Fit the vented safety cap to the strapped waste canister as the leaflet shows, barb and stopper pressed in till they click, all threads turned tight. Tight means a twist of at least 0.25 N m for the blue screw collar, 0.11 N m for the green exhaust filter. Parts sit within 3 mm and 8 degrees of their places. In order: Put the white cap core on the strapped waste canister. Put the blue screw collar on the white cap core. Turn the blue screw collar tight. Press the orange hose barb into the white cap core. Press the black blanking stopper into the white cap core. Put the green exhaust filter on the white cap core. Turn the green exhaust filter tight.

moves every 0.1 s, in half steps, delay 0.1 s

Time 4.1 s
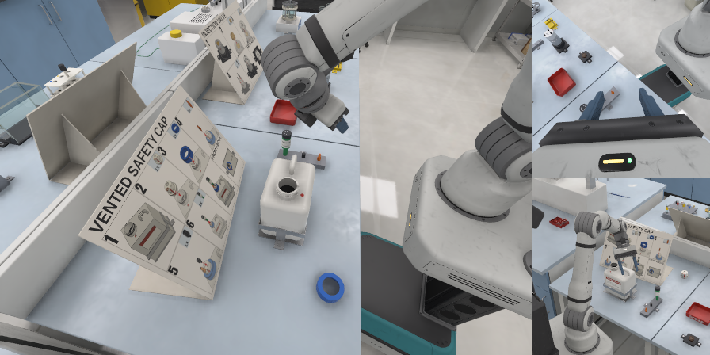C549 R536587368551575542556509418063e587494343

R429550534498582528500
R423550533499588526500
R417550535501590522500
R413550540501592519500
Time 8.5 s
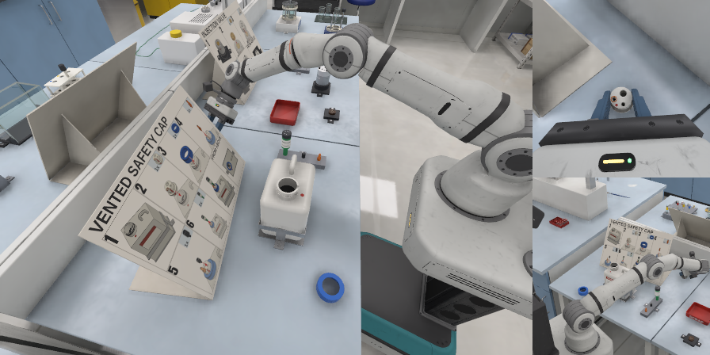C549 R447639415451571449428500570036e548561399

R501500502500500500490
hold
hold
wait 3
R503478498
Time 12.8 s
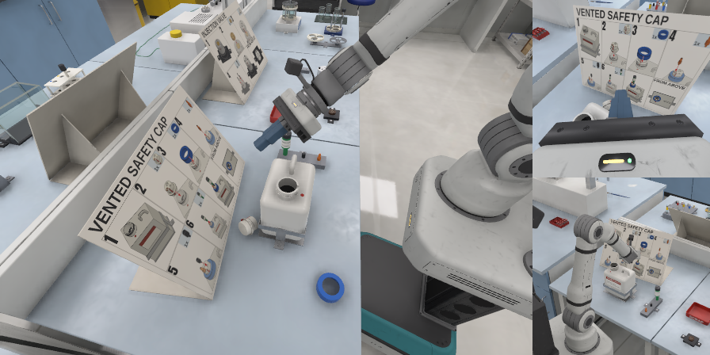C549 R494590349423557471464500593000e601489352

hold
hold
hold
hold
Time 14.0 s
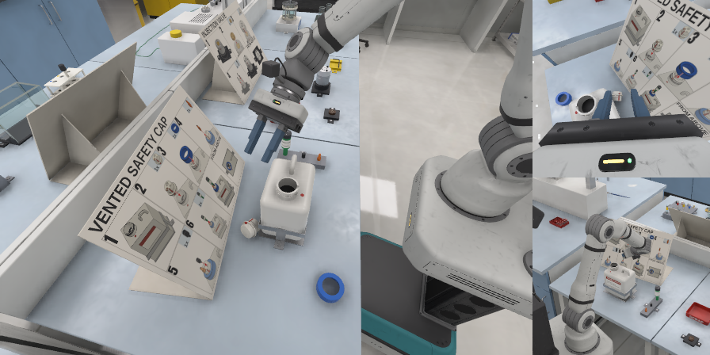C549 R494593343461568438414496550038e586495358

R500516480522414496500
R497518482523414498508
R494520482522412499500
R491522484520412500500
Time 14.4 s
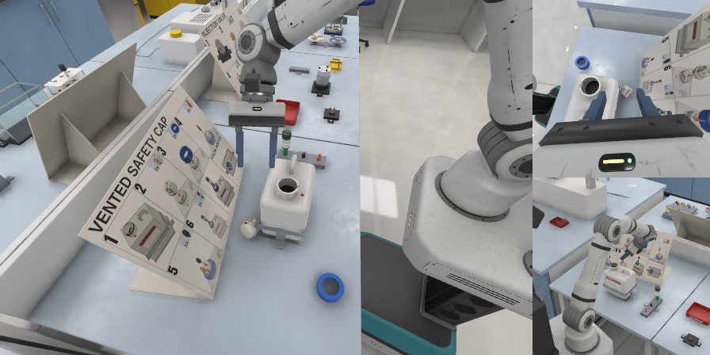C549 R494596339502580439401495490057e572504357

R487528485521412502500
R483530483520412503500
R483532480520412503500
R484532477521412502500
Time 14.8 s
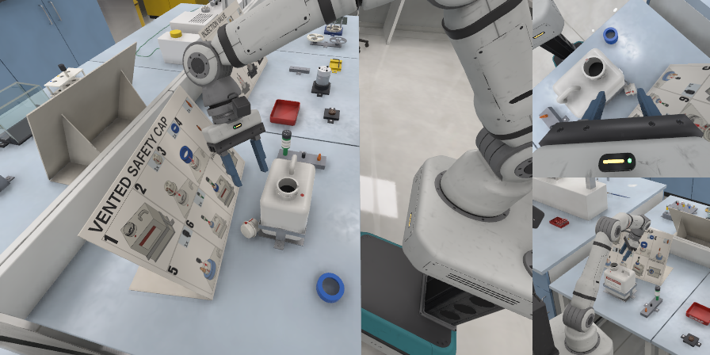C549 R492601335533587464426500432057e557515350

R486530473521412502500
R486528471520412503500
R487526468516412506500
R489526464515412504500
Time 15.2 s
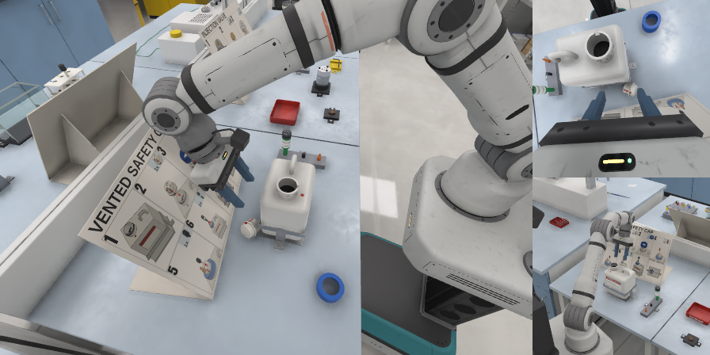C549 R488608330542591503481512403057e550523338

R490532463514414505500
R491542467512416503500
R494546477508432501500
R495548486506454501500
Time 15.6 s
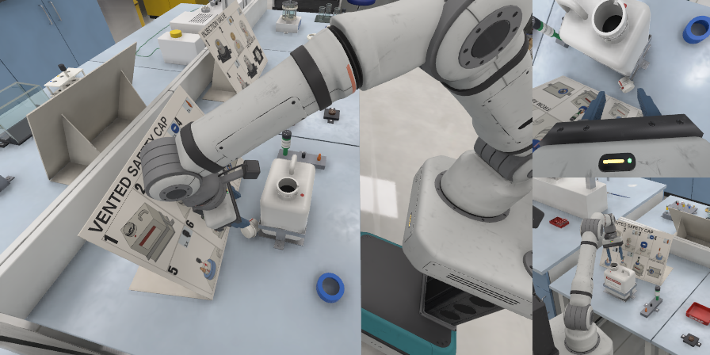C549 R486615323527590535541522411057e551524325

R499554498503474500500
R505556506501484502500
R505550511
R504536509
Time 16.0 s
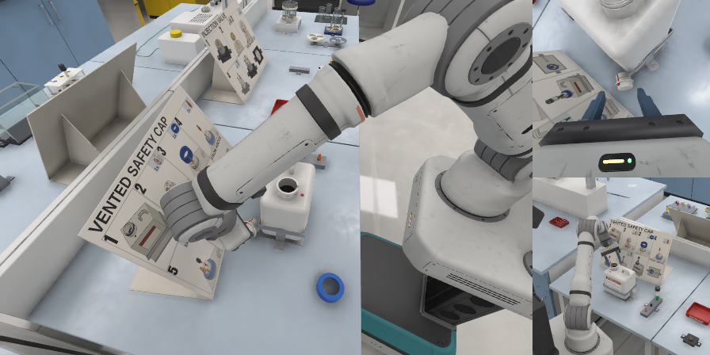C549 R486626322518588543561525425057e551526321

R502520506
R501508502
hold
hold
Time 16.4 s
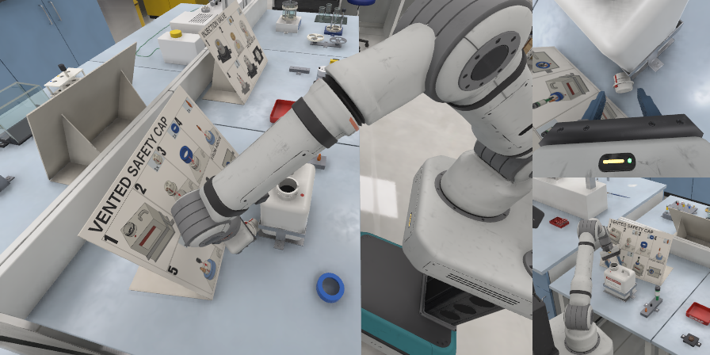C549 R486631323517589543561525425057e550528321

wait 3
R507514507499498498500
R514530512
R517540517497498500500
R514538517
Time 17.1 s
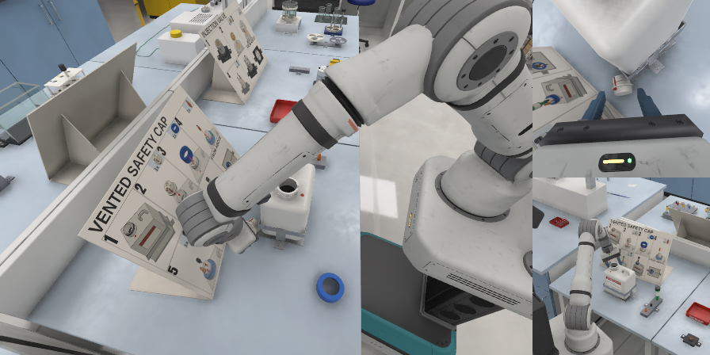C549 R488634325517589543562524425057e549528321

R508530514
R504522509
R504512505
hold
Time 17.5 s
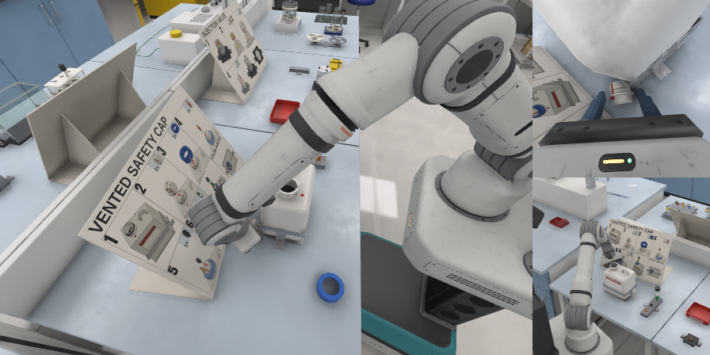C549 R489641327517589542562523425057e548530323

R500500500
hold
R500500500500500500460
R500500500500500500460
R500500500500500500460
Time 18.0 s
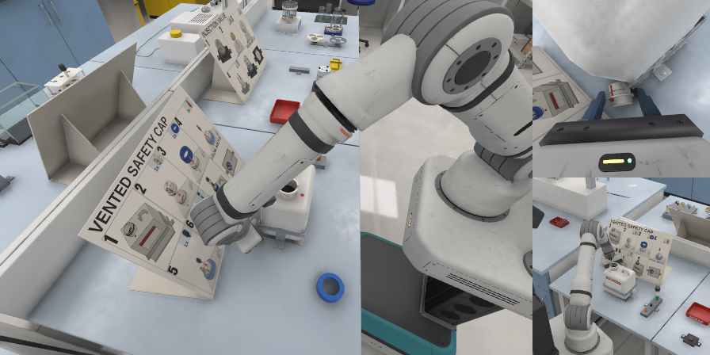C549 R490641328517589542562523425055e548530323

R500500500500500500460
R502500499500500500490
R500500500500500500490
R500500500500500500490
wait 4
R493494487
R487488475500502500500
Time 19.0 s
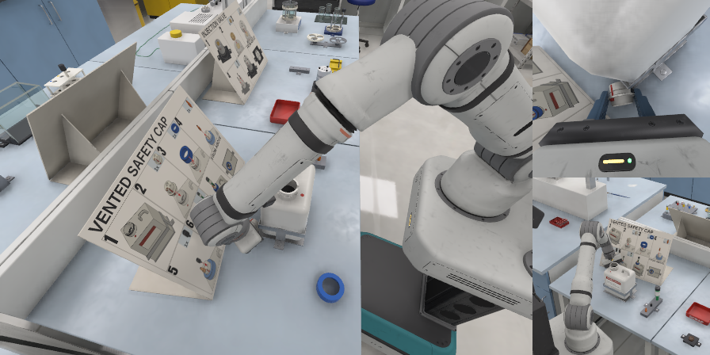C549 R489641328517589542562524425045e548530323

R488486457497508500500
R494486447494514499500
R501486440492522499500
R506488436488530497500
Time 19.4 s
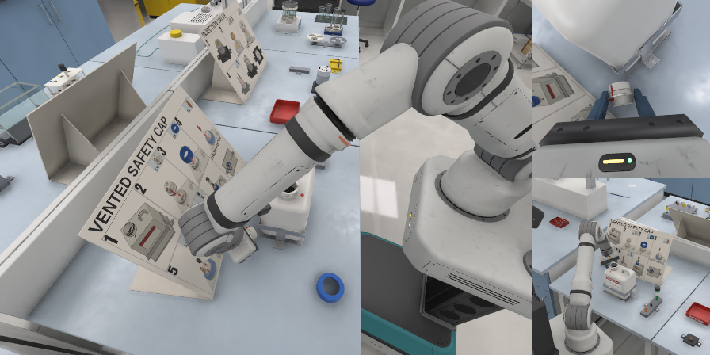C549 R488639320519590539559522422045e547532320

R509494441486534495500
R511498450486536495500
R510500456488536494500
R510500459488536494500
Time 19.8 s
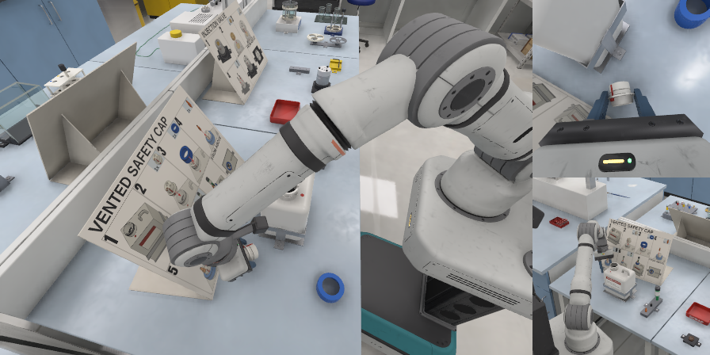C549 R489637308529592526539513409045e546534318

R511502460488536494500
R512502462488536494500
R510500463490534493500
R510502466491530494500
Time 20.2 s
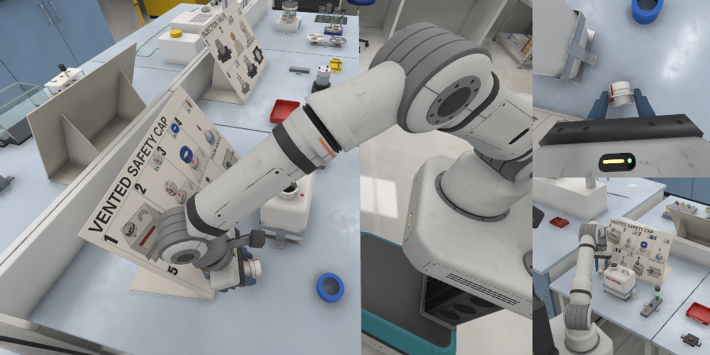C549 R492638298539592508512503401045e544537319

R507506473493526493500
R508510480494520495500
R503514488498512497500
R503516493499506498500
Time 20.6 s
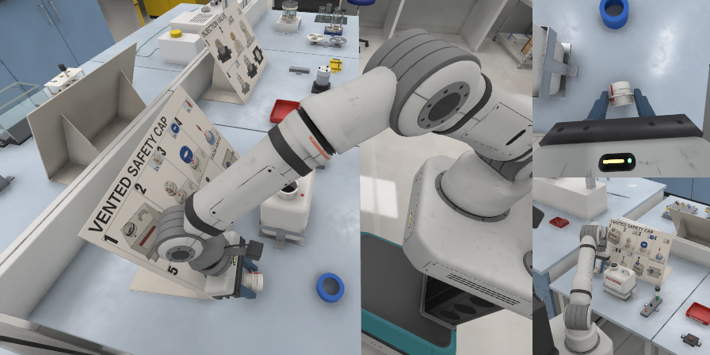C549 R493639293543590497496498400045e544539319

R500512497
hold
hold
R501502502500500500515
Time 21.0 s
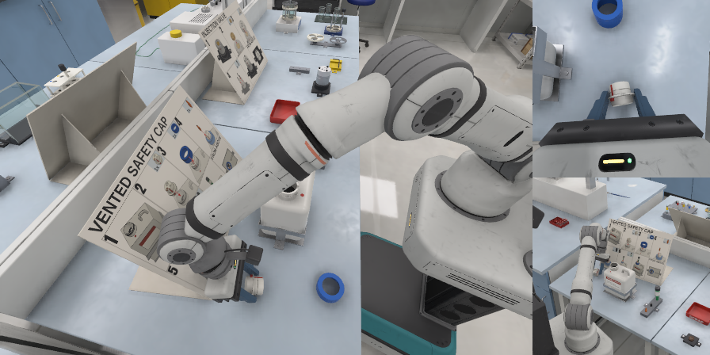C549 R493641292544590495494498400045e543540319

hold
hold
hold
hold
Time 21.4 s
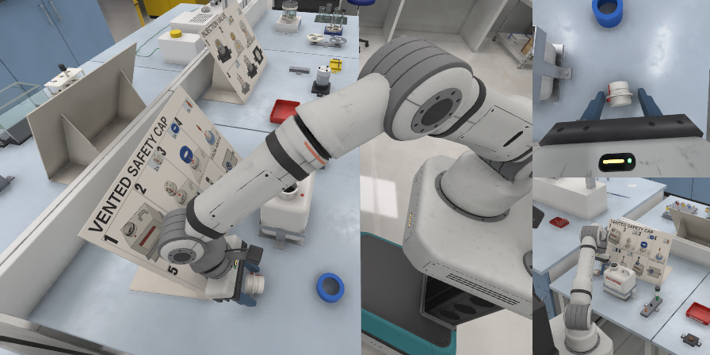C549 R493641293544590495494498400060e543540319

hold
hold
R503498500503498510500
R504498502504498519500
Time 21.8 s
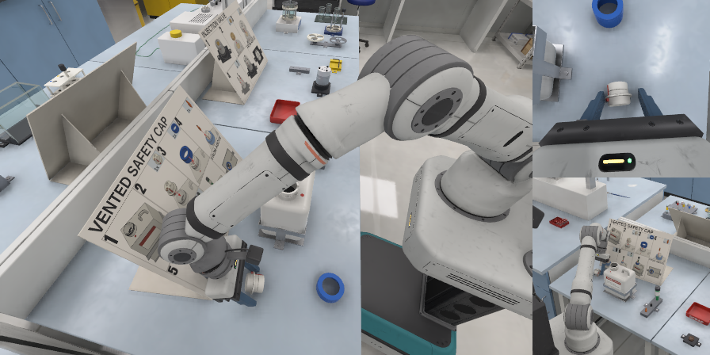C549 R493642293542591496494498400060e544539319

R508496501505498531500
R510496503508498539500
R512494503513496545500
R512494503516494545500
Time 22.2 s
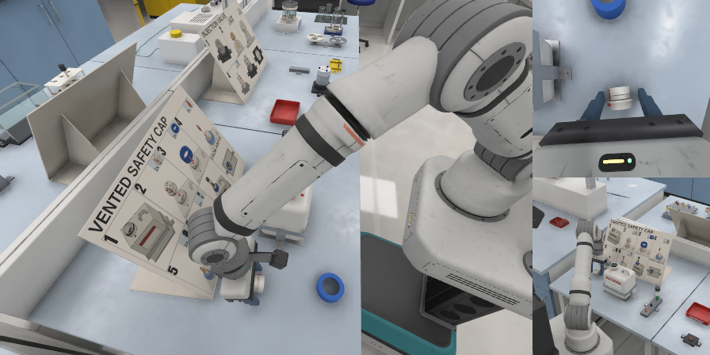C549 R495641293521598501495502400060e550529318

R508496501517494547500
R504496502515494548500
R501496502511492546500
R498498501509492543500
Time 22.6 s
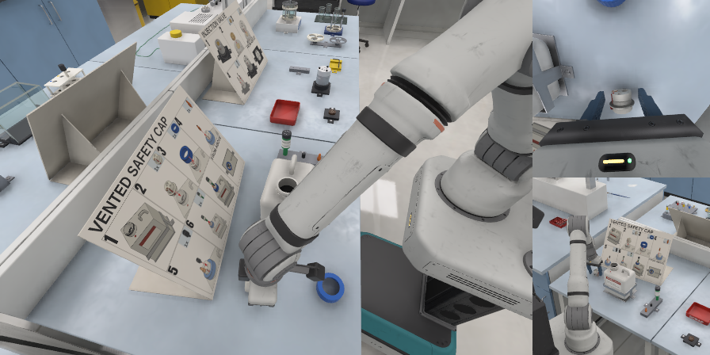C549 R497640294487598511497511401060e561517315

R497500500506492540500
R497498500501492536500
R499498498497494530500
R499500498495496524500
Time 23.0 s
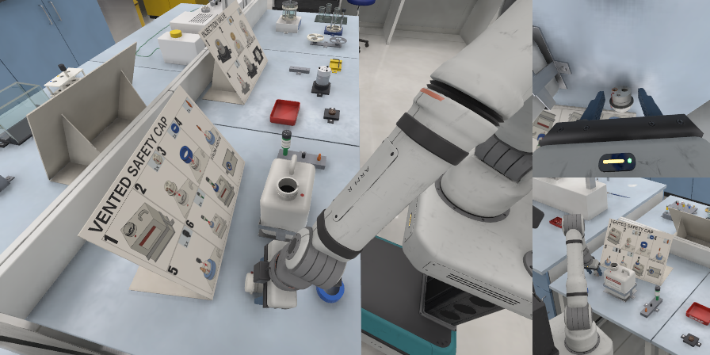C549 R496640294460591512500513401060e567513313

R499500498495496521497
R500498500494498519500
R498498501492498520500
R497498500489498523500
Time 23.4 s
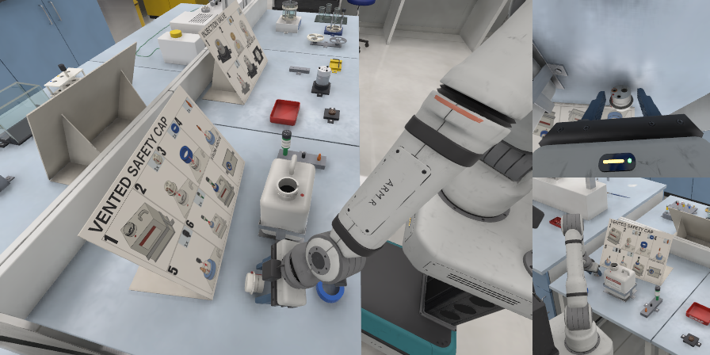C549 R496640294447584508500509400057e569512312

R499498498488498521500
R499498498487498517500
R499498498491498511500
hold
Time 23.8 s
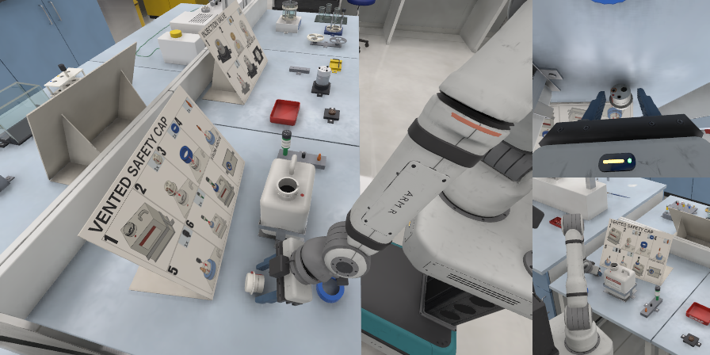C549 R496640293435576500501501400057e568512313

hold
hold
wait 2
R496504501499504506497
R492508503500506510500
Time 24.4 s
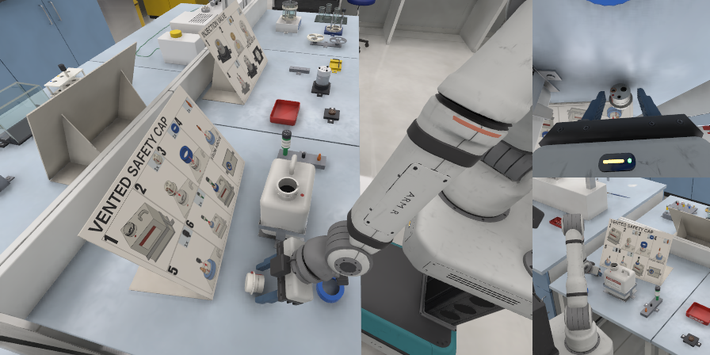C549 R496640293435576499501500400057e568512313

R492512503499504508500
R496512501499502506500
R498508501
hold
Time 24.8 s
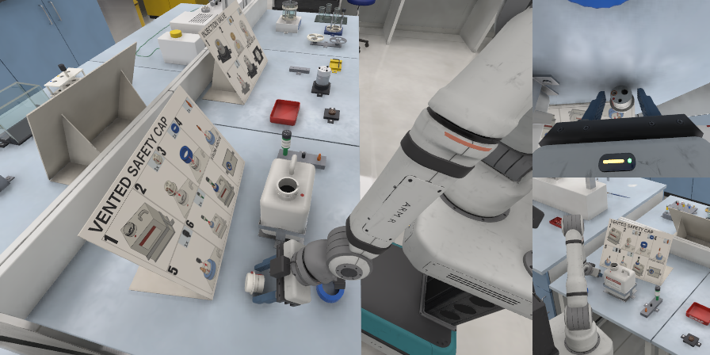C549 R494642294431572501498499400057e566515311

hold
hold
hold
hold
